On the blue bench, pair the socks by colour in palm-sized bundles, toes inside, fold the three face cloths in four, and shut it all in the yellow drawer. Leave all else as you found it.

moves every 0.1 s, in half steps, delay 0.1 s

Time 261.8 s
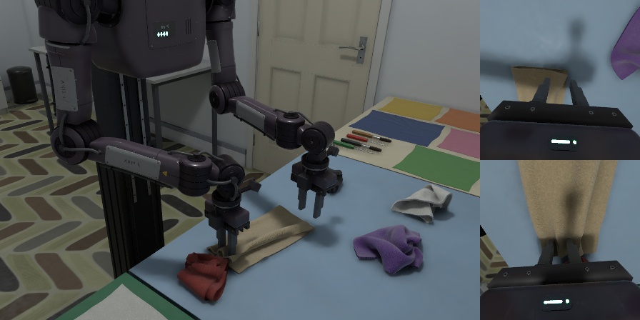C525 R493655447501600499570499428021e408587458 L548643473500600500566500425040e490585541

R490510507
R490510507501500502493
R488510508
R488510508
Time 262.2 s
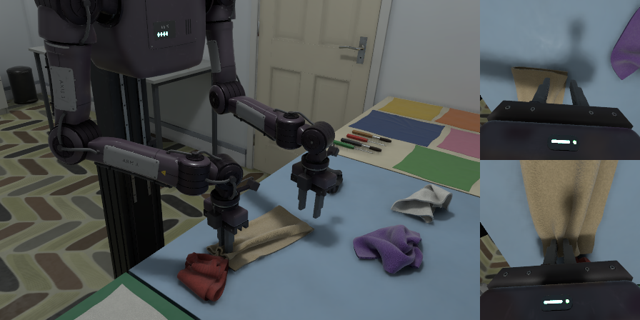C525 R493655448501600499570498428011e406587458 L548643473500600500566500425040e490586541

R488510508
R487510506502500503494
R487510506502500503494
R488512508
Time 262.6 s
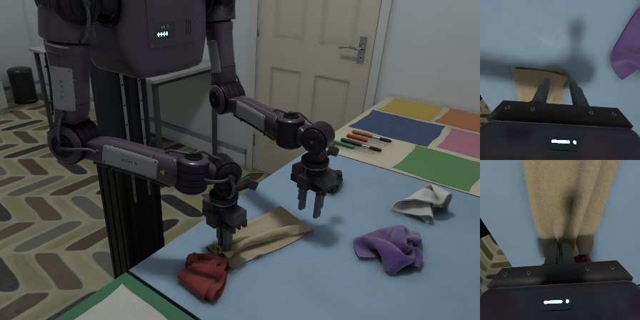C525 R492655449501600500570499428008e406587459 L548643473500600500566500425040e490586541

hold
hold
hold
R496492501
R499474496
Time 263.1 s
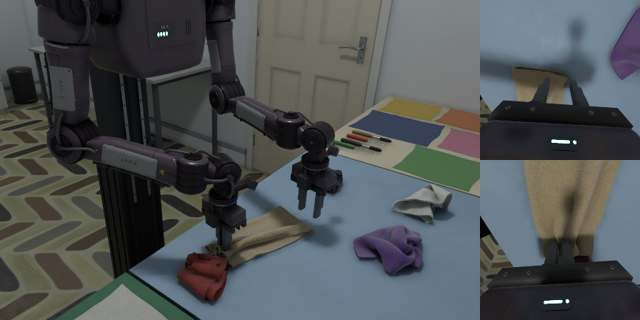C525 R491655449501600500570499428008e405586459 L548643473500600500566500425040e490585541

R506462491
R508458490
R509456492
R509460492
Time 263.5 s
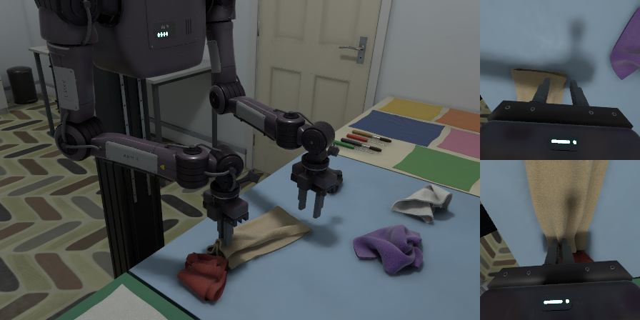C525 R493648447500600500570500428007e408587465 L548643473500600500566500425040e490586541

R504476495
R501490497
hold
hold
